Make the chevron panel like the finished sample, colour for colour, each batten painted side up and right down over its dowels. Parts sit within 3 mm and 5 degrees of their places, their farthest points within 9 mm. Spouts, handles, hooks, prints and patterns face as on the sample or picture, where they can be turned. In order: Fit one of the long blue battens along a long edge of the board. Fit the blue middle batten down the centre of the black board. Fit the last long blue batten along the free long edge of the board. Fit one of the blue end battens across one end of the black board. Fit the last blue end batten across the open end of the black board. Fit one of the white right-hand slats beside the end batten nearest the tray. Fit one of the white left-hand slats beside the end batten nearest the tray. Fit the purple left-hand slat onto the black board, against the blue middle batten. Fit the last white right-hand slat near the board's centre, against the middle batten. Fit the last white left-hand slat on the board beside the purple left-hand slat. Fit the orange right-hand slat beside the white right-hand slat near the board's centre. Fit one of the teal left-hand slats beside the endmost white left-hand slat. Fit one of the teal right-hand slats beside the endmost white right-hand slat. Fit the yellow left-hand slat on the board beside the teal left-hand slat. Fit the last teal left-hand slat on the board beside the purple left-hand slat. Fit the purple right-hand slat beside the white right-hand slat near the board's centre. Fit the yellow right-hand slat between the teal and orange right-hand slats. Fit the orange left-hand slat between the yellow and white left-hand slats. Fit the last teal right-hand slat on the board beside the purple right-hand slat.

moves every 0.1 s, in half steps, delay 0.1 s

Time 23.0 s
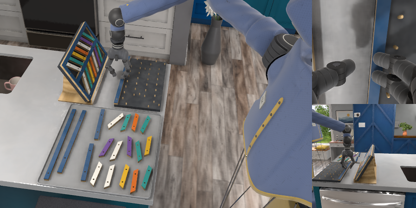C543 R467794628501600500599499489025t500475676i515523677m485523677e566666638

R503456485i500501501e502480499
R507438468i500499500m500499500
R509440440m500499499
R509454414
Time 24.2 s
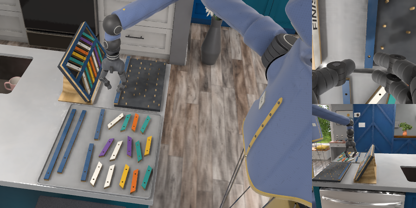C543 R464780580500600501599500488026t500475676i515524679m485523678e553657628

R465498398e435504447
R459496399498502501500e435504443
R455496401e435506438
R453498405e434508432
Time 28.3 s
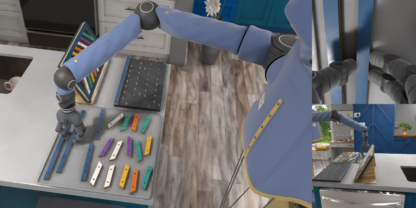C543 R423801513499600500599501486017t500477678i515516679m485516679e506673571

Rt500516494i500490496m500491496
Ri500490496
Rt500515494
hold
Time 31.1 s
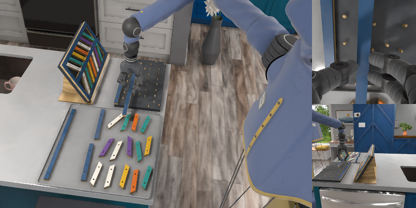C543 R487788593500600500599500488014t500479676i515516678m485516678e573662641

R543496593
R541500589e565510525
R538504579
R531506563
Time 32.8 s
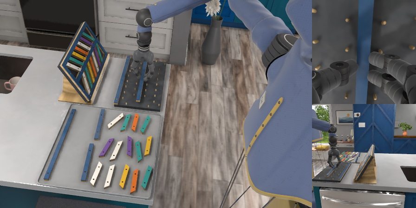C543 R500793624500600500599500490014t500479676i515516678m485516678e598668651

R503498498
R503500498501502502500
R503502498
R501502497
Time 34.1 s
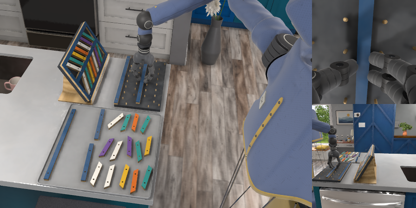C543 R501797624499600500599501489014t500479676i515516678m485516678e598669651

Rt500504499i500497499m500497499
Rt500499500i500501500m500501500
Rt500498500i500502500m500502500
Rt500497500i500503500m500503500
Rt500497500i500504500m500504500
Ri500505500m500503500
Rt500500499
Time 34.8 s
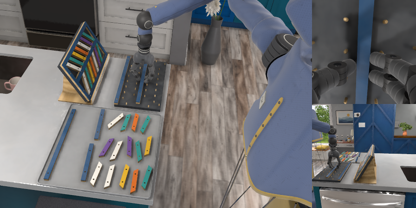C543 R501797624499600500599501489020t500476677i515518678m485520678e598669651

Ri500505501
Rt500501500i500505501
R502494496i500506501
R502478496e494490497
R499462498
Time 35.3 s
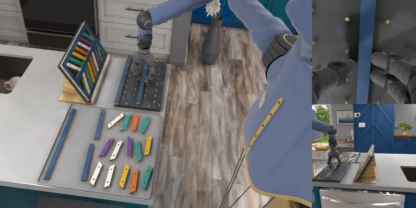C543 R501796624499600500599501489022t500476677i515520677m485521678e598669651

R482468501i500504501m500501500
R467484503499500498500t500499500i500501500m500502500
R469496502i500499500
R482502501
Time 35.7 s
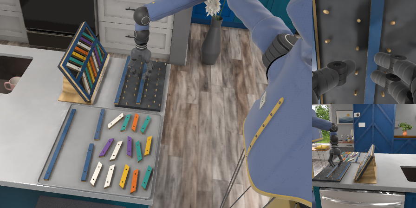C543 R496791625500600500599500489026t500475677i515525678m485523678e595666650

R497510499
R503514498
R503512498
R501510497
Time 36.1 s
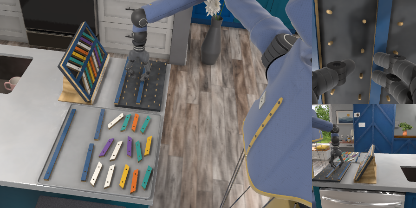C543 R495794625500600500599500489026t500475677i515524678m485523678e592667649

hold
R501506497
hold
hold
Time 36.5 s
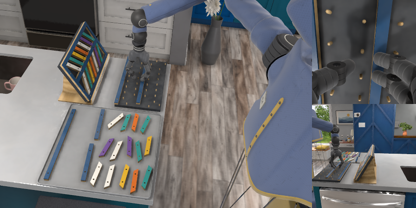C543 R495795625501600500599499489026t500475677i515524678m485523677e591667649

R502494496501500502500m500501501
R502478495i500500501
R496454484
R488438467m500499500e494478497
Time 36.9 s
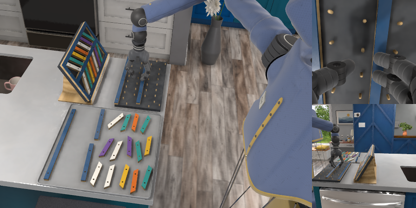C543 R494792625500600500599500489026t500475677i515524678m485524678e592667649

R476440442e467474486
R464454417e441478476
R455472404e425484469
R451486401e420488465
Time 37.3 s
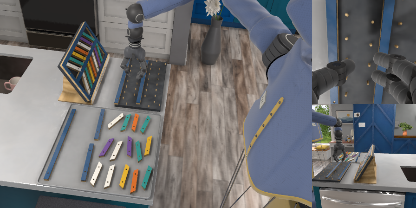C543 R488781611500600500599500489026t500475677i515524679m485523678e586662646

R449494402e421490462
R449496402
R450496404
R447496403
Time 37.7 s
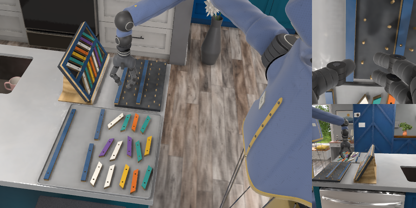C543 R476780589500600501599500489026t500475677i515524679m485523678e568659638

R444496405e419498447
R443498404e418496441
R442498406
R440498407
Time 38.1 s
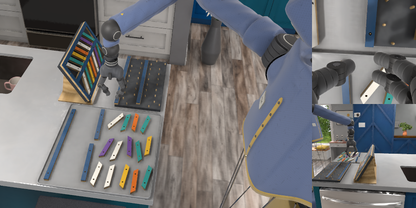C543 R465780571501600500599500489026t500475677i515524679m485523678e549657625

R440496410
R437498409e426504427
R435496410
R433494410
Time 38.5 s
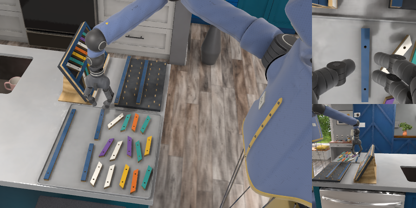C543 R448780548501600500599499489026t500475677i515524679m485523678e533658610

R432496412
R429498416
R429498419
R427496420e442510402
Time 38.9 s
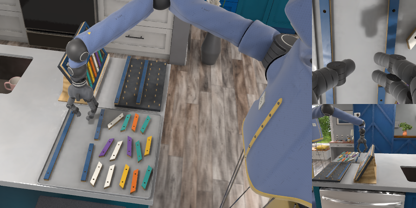C543 R432780530501600500599499489026t500475677i515524679m485523678e518659591

R428498426e446512402
R434496432e454516407
R443498445e464512417
R456498458e472514431
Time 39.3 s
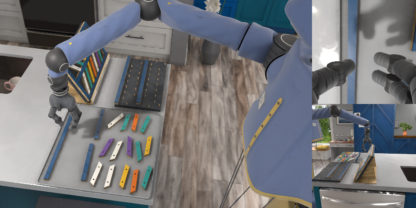C543 R417780514501600500599499489026t500475677i515524679m485523678e506661570

R472498475e482518455
R485500486e489514472
hold
R501498497
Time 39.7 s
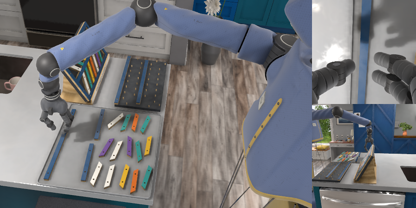C543 R411781509501600500599499489026t500475677i515524679m485523678e502663560

hold
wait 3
R503498498
R504500500
hold
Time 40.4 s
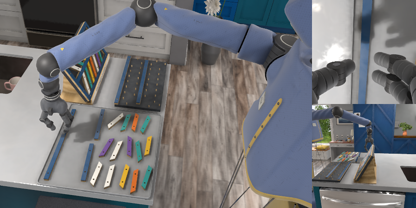C543 R410781509500600500599500489026t500475677i515524679m485523678e502663560

hold
R502496496
hold
R502504496
R503520498
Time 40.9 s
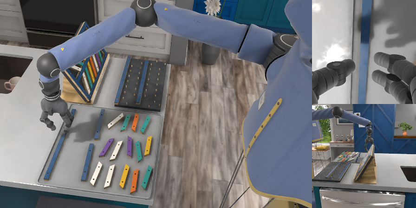C543 R411781509500600500599500489026t500475677i515524679m485523678e502663560

R503530498
R503532498
R503530498
R503530498
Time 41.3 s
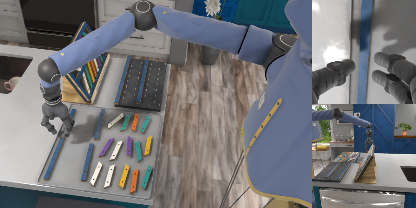C543 R411788509500600500599500489026t500475677i515524679m485523678e502667559

R503530498
R503530498
R503528498
R505524497
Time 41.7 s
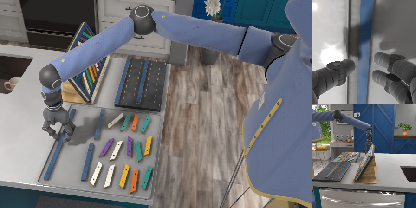C543 R411796509500600500599500489026t500475677i515524679m485523678e501672559

R507516496
R511504496
R519496496
R525494495
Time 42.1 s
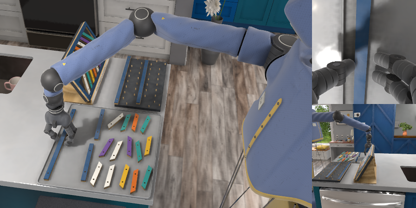C543 R413799509500600500599500489026t500475677i515524679m485523678e501674559

R525496495
R523498496
R514500497
R503502498
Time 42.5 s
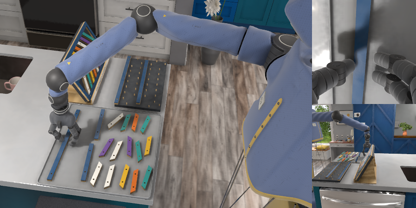C543 R417799509500600500599500489026t500475677i515524679m485523678e503673563

R499506498
R499510498
R502508499
R503502498
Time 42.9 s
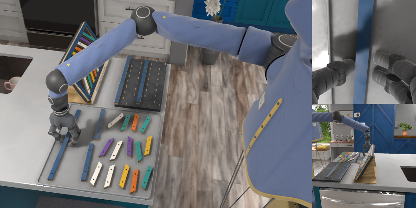C543 R417801508500600500599500489026t500475676i515524679m485523678e503675563

hold
Ri500500499
Rt500501500
Rt500505500i500495500m500495500
Ri500496500
Rt500501500i500496500m500494500
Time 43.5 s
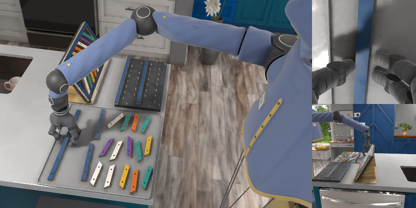C543 R417801508500600500599500489025t500475677i515523678m485523678e503675563

Rt500499500i500495500m500494500
Rm500494500
Ri500495500m500494500
R502502499i500495500m500493499
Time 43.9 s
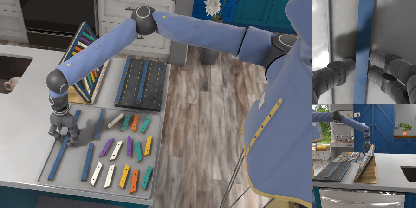C543 R417801508500600500599500489019t500475677i515517678m485517679e503675563

Ri500495500m500493499
Ri500500499m500493499
Rt500506498i500497498m500496498
Rt500511496i500493497m500493496
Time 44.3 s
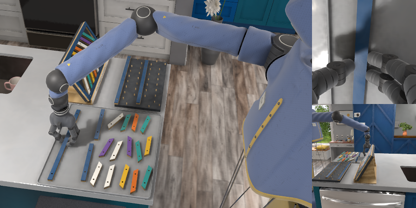C543 R417801508500600500599500489016t500474677i515514678m485513679e503675563

Rt500515494i500490496m500489495
Rt500514495
hold
hold
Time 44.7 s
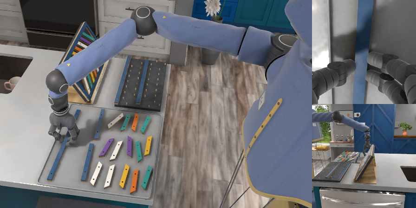C543 R417801508500600500599500489014t500476676i515513677m485513678e503675563

R503488498
R506474499
R518456499
R538446502
R566450511e523466553
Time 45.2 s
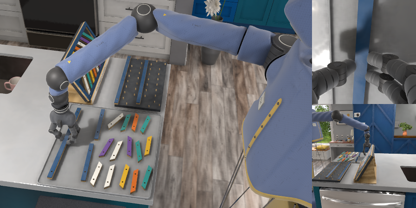C543 R418796509500600500599500489014t500476676i515513677m485513678e504672565

R588462521e533472571
R598476534e541484580
R598490543501498497500e545490580
R595494550
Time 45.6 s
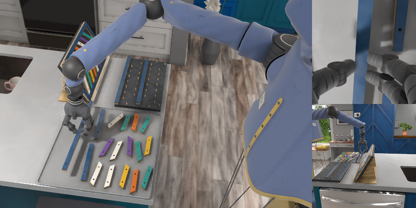C543 R436788514499600500599501489014t500476676i515513677m485513678e512664582

R594498552
R593496558
R590496562
R588498565
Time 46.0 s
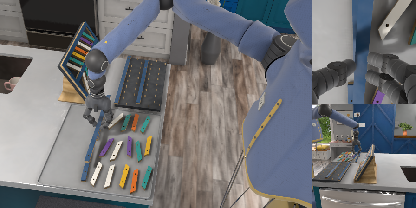C543 R456788526499600501599501490014t500476676i515513677m485513678e524663600

R586498566e568496576
R583498570
R580496572
R576498574
